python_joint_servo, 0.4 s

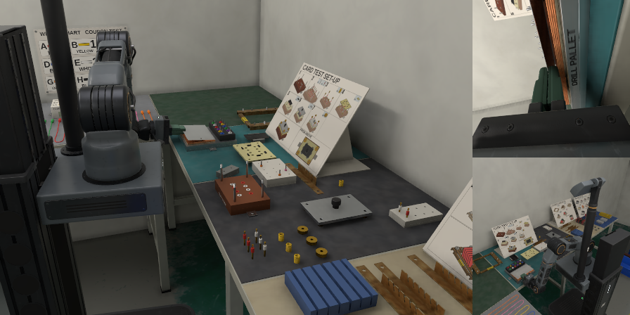R joints -89 65 98 -96 82 -107, 254 459 41, 99 13 -10, -10 0 -99, 0. Torso joints 523. Base. Camera 205 -999 557, 16 90 -40, 98 -17 -1
arm.servo_j([-1.552, 1.127, 1.703, -1.678, 1.432, -1.868])
arm.gripper.move(0.000)
torso.move(0.523)
base.move(0.000, 0.000, 0.000)

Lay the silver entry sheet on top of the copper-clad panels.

arm.servo_j([-1.550, 1.129, 1.700, -1.681, 1.434, -1.871])
arm.gripper.move(0.007)
